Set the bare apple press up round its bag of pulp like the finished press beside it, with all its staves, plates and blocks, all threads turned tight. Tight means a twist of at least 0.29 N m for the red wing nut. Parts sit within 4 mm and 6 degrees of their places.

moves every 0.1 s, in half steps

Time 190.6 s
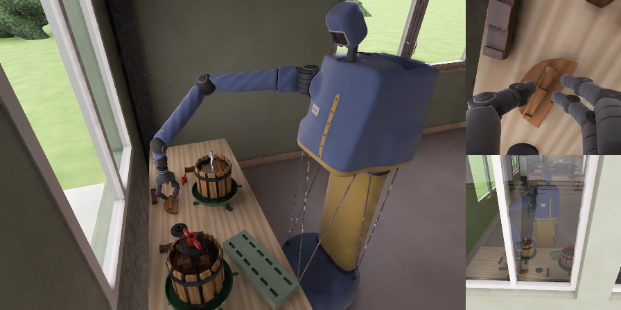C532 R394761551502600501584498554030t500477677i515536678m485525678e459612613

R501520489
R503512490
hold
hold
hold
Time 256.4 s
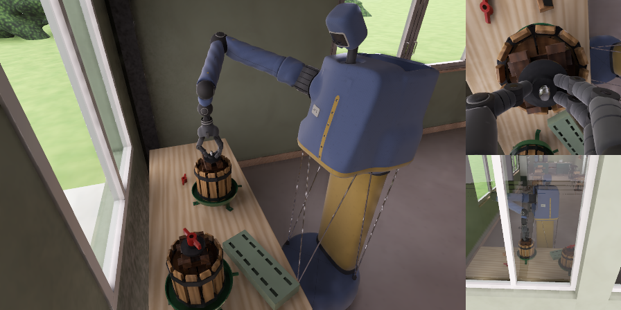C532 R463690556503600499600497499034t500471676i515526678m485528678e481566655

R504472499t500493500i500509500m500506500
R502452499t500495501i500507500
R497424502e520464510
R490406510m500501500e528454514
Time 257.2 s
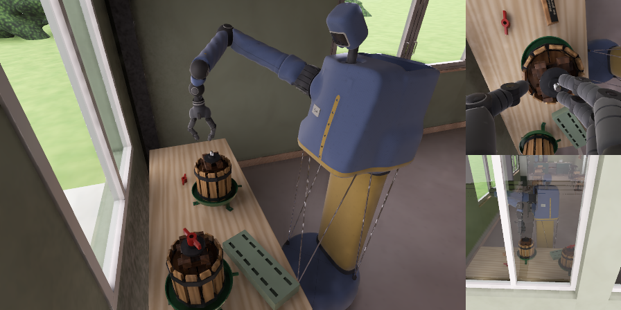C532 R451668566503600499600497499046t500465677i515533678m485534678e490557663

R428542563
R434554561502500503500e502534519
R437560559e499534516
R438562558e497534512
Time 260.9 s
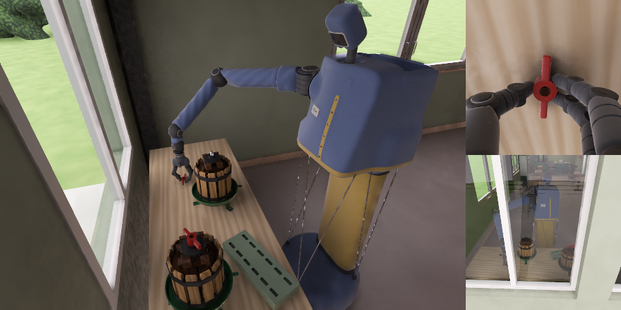C532 R407767603500600500600500500024t500476676i515522677m485522678e477615657

Rm500479492
hold
R502492499
R502474499
R503450498501498502500
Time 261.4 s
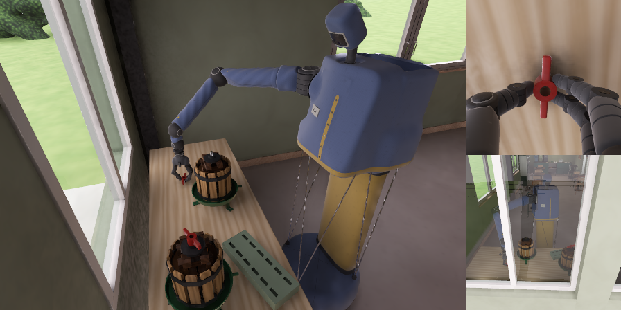C532 R407764603500600500600500500024t500476676i515523677m485522678e477614658

R505420496501496502500
R506398495500494500500
R510386493499492498500e513450523
R513386487499492498500e513448520
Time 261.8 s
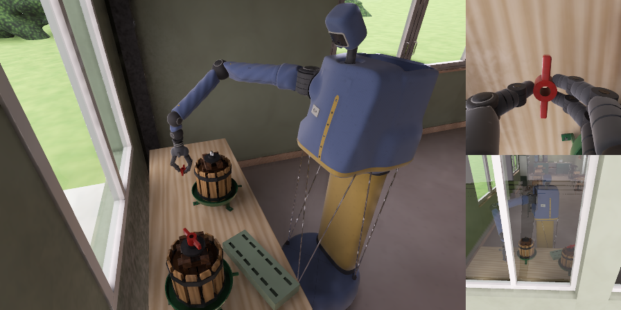C532 R409745602500600500600501505024t500476676i515523677m485522678e480605664

R518388484502492499500e511452514
R523388480502492499500e512458516
R529390475502492499500e513456513
R534394472499492498500e513462513
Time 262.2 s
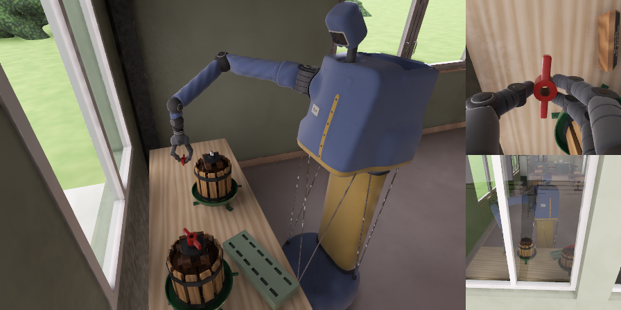C532 R413723598499600500599501511024t500476676i515523677m485522678e484595669

R539400465500492497500e511466511
R542398463500492497500e508458504
R547410459502492499500e506456498
R547416459500492500500e507460500
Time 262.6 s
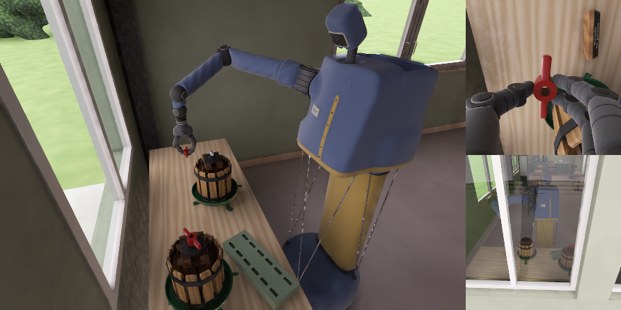C532 R422704591499600500599501516024t500476676i515523677m485522678e487586671

R553418454500492497500e504464499
R559422449500492497500e502470496
R563424444500492497500e501470494
R567428443502492499500e499470488
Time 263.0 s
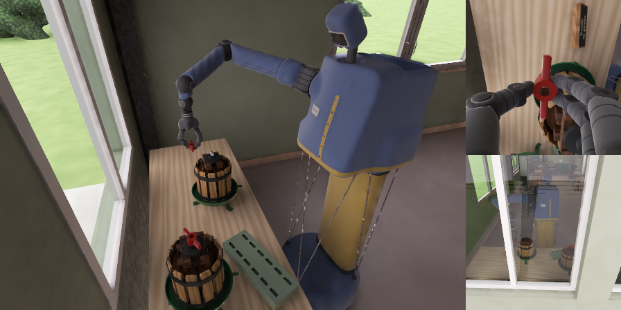C532 R434689581499600500598501522024t500476676i515523677m485522678e488579671

R571434438502492499500e496472488
R574438436499492498500e495472484
R574442433499492498500e494450472
R576446434500492497500e495428464
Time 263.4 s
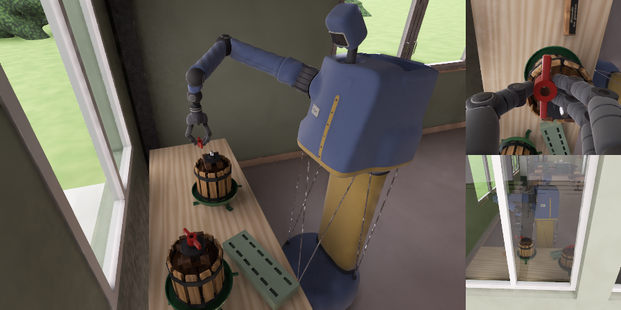C532 R449677568499600500596501527024t500476676i515523677m485522678e488571667

R579452432500492497500e497414454
R579462432500492497500e496426455
R561488448499494498500e492464466
R537514469499494498500
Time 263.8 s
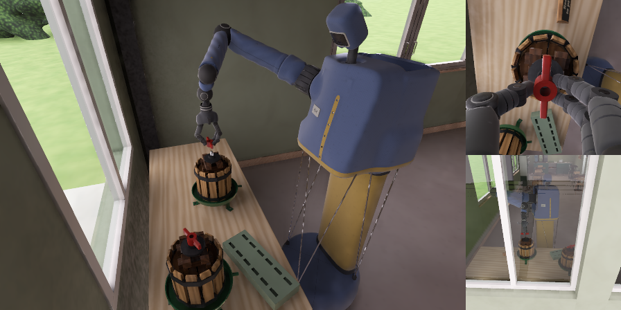C532 R462672557499600500595501532024t500476676i515523677m485522678e486556658

R516524488
hold
hold
hold
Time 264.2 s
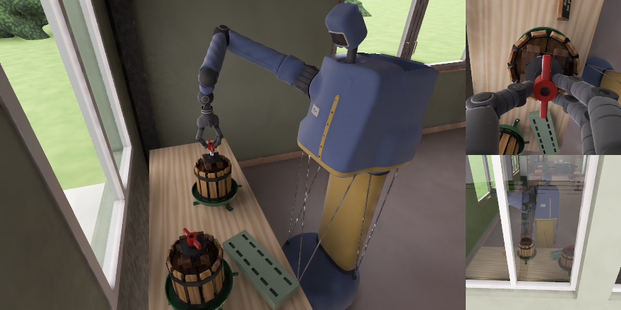C532 R463675556500600500594500533024t500476676i515523677m485522678e485557656

hold
R503496498
hold
R502498499
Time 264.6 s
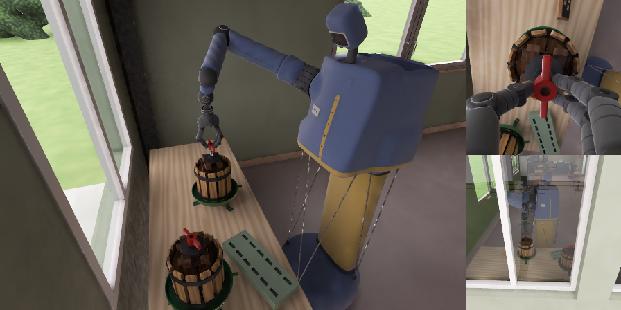C532 R463675556500600500594500533024t500476676i515523677m485522678e485557656

hold
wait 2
R503498498
R500502497500500497500
R500512497
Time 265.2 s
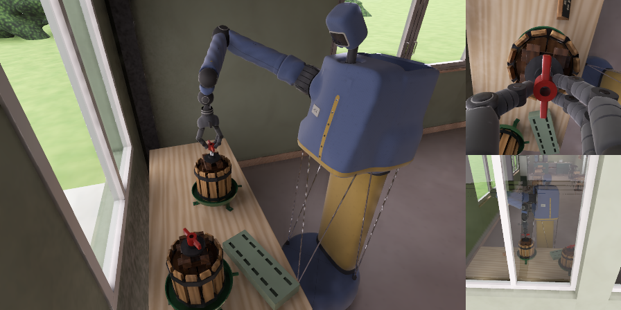C532 R463676556501600500594499533024t500476676i515523677m485522678e484558656

R502520499
R504520499
R503514498501508502500
R502506499501540502500e498510504
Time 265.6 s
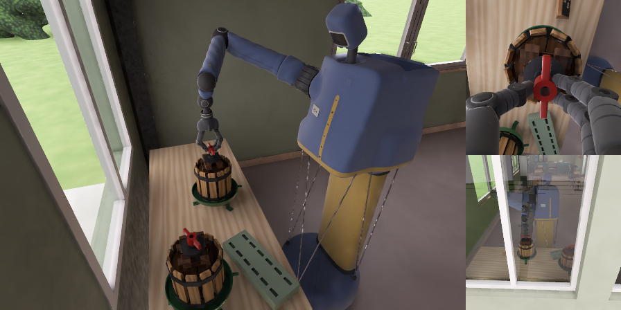C532 R463681556501600500595499531024t500476676i515523677m485522678e483560655

R503500500500576500500
R503502500500598500500e503518513
R503502500500602500500
R503502500500604500500e503514510
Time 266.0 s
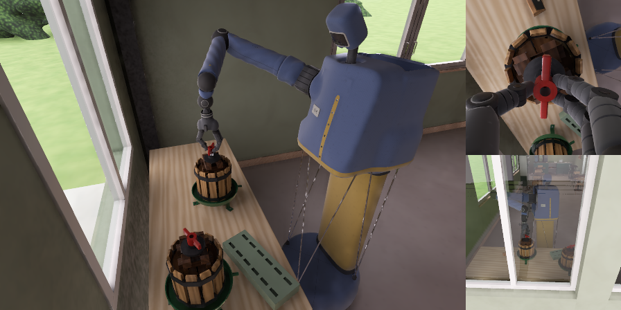C532 R463681556501600499596499471024t500476676i515523677m485522678e483562657

R504502499500604500500
R504502499501602502500
R504502499500602500500e502514509
R504502499500602500500
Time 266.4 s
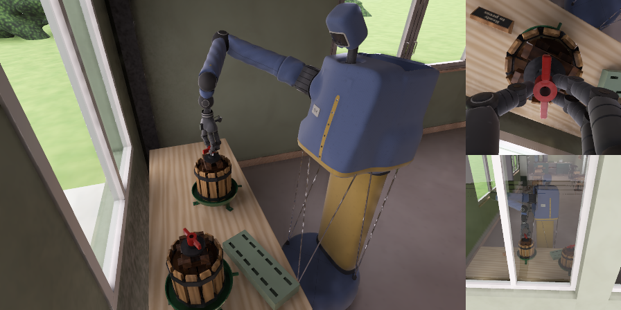C532 R463681556500600499552499415024t500476676i515523677m485522678e483564658

R504502499500602500500
R504502499500602500500e501514504
R504502499502600499500
R506502498502598499500
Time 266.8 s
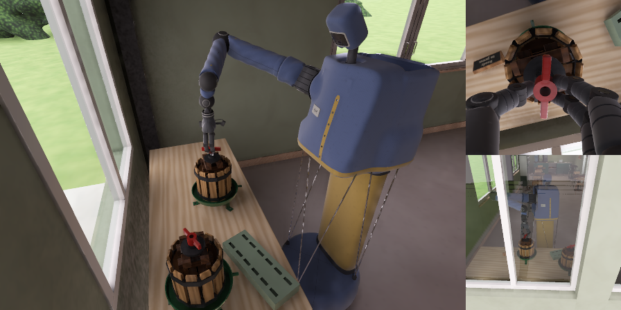C532 R463681557500600499484499401024t500476676i515523677m485522678e483566659

R506502498500598500500e500512503
R506502498501598502500
R503502498501582502500
R503502498502544499500
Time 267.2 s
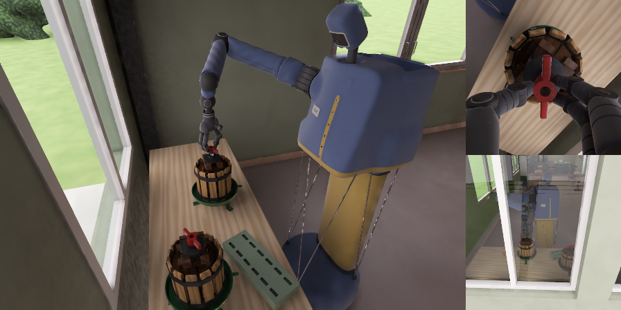C532 R464681556498600499427498432024t500476676i515522677m485522678e483567659

hold
R502502499500502500500
hold
hold
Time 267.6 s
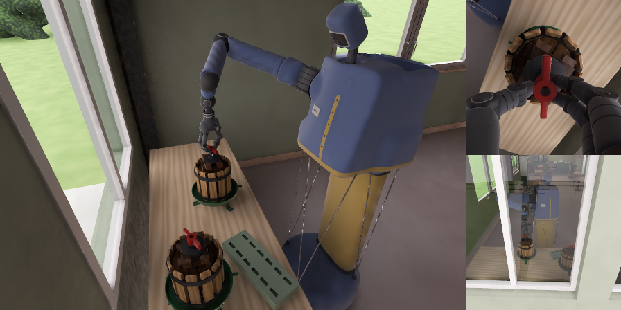C532 R464681556499600499423498436024t500476676i515523677m485522678e483568659

Rt500515495i500488497m500488496
Rt500501500i500499500m500499500
Rt500499500i500501500m500501500
Rt500498500i500503500m500502500
Rt500497500i500504500m500503500
Rt500493500i500507500m500508500
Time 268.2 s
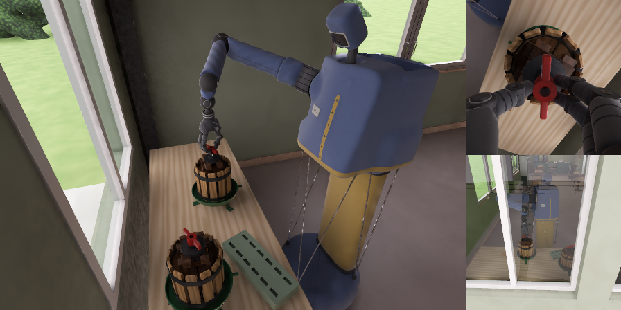C532 R463682557499600499423499436030t500473676i515526678m485525678e483568659

Rt500484500i500515500m500516500
Rt500478500i500522500m500522500
Rt500474500i500526500m500526500
Rt500482500
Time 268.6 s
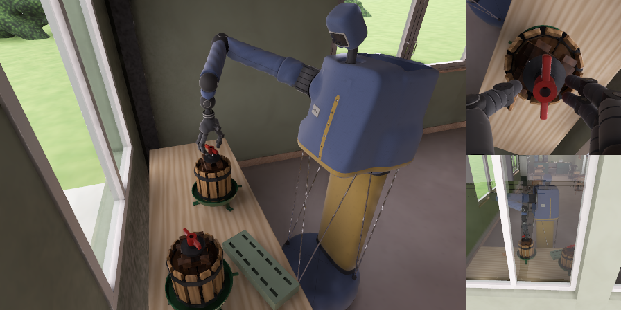C532 R464682556499600499423499436074t500450677i515547678m485547678e483568659

Ri500511500
hold
hold
Rm500501500
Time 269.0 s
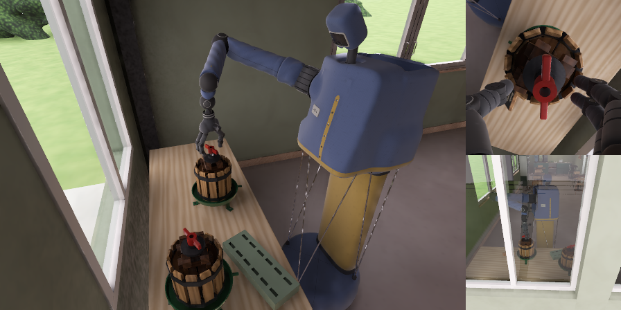C532 R464682556499600499423499436094t500441676i515558678m485557678e483568659

R503496478e491494482
R497492434e469482440
R485490405e456482413
R468492403e457490415
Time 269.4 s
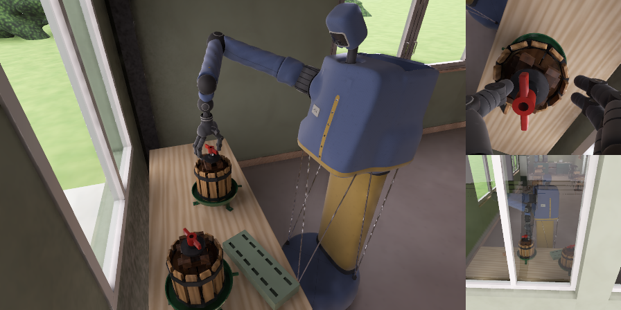C532 R461681543499600500423499436095t500441676i515558678m485558678e477564647

R449496431e471498439
R430498465e483504465
R424500503t500502500e495510496
R430498536t500503500e507512525
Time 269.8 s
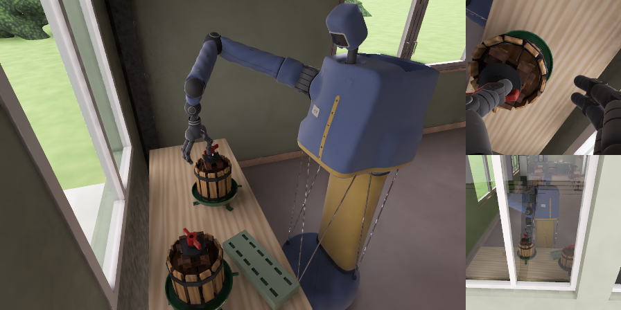C532 R447681538500600500423499437096t500439676i515558678m485558678e473564638

R451498561e518512547
R480498576e528514566
R516498576e534514574
R550498568e537514575
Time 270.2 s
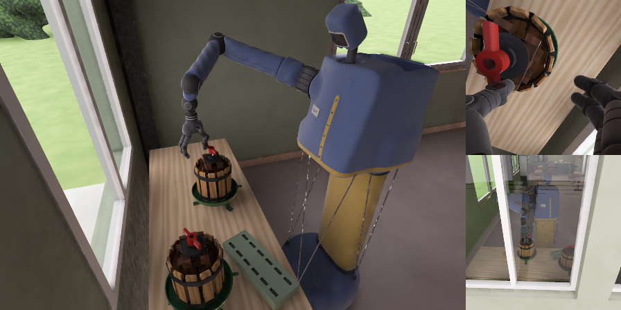C532 R444681553499600499423498437093t500443676i515558678m485558678e478566650

R573498542e529512554
R585498508e515506526
R578498470t500498501e495498491
R562500440t500497501e477496460
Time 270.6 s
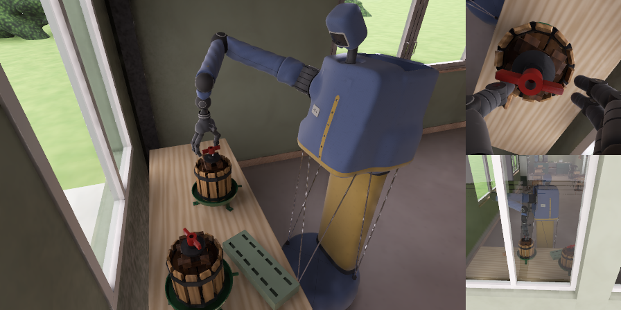C532 R459681553498600499423498436094t500442677i515558678m485558678e481566656

R533500422e466492436
R498500416t500499500e462492428
R464498427e467498434
R437498450e476502453
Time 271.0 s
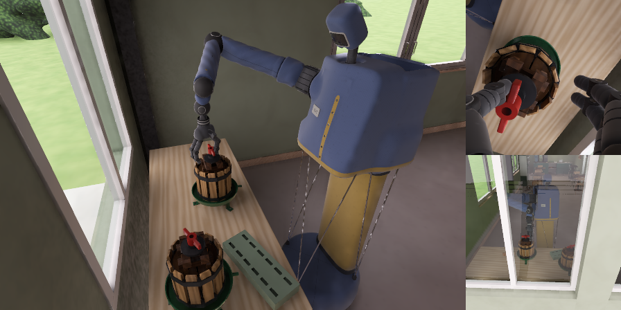C532 R457682538499600500423499436097t500438677i515558678m485558678e474564641

R423500486t500502499e490508480
R422498520e502510509
R439498549t500503500e512514536
R466496571e525512562
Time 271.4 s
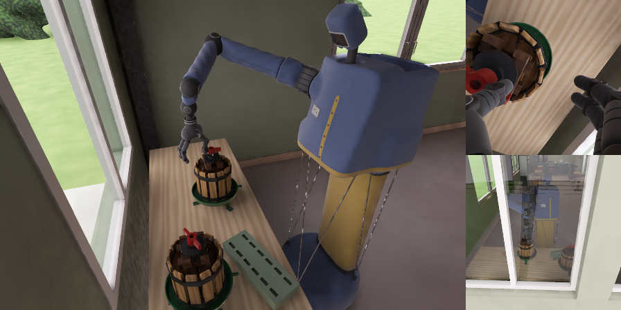C532 R442682543500600499423499437095t500441677i515558678m485558678e474565641

R501498580t500502500e533514573
R536498576e538514579
R563498552t500499500e532512561
R581498521t500498500e521506537
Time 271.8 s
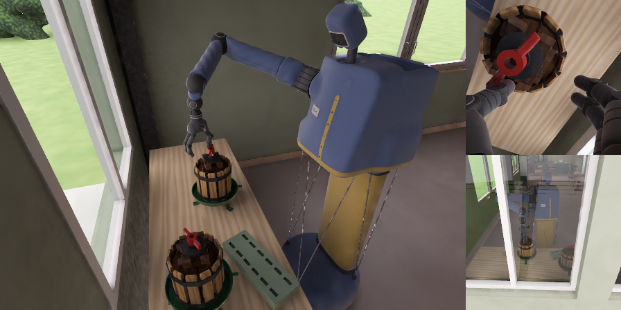C532 R450682557498600499423498437092t500443677i515558678m485558678e481567655

R582498485
R572498452t500497500
R546500429
R512500417e462492428
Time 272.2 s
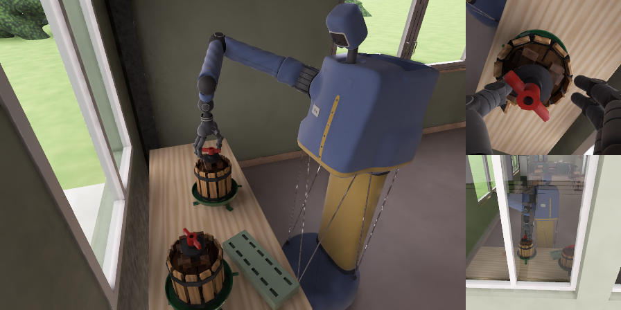C532 R462683547498600500423498436096t500440677i515558678m485558678e478566651

R477498421t500499500e465492428
R447498437e473496442
R428500469t500501500e484506469
R420498504t500503500e496510498
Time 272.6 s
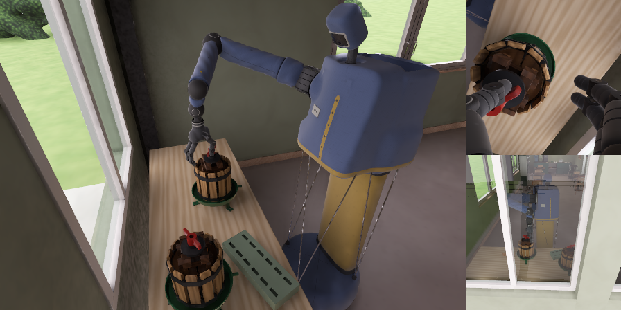C532 R450683536499600500423499437098t500438676i515558678m485558678e473564638

R431498538e508512527
R454498565t500503500e520512553
R485496579t500502500e530512568
R523498579t500501500e536514576
